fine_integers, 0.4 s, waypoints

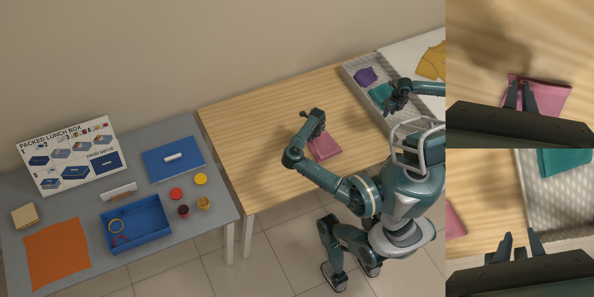R 411 -212 969, 1 0 -100, 1 -100 0, 32. L 502 148 824, 0 -2 -100, 6 -100 2, 11. Base. Camera -409 993 2601, 49 -19 -85, -38 -93 -1
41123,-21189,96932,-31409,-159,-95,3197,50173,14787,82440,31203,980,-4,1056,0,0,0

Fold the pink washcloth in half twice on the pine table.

41148,-21188,96918,-31408,-160,-89,3197,48806,12771,85093,31371,986,-75,555,3,-7,-3
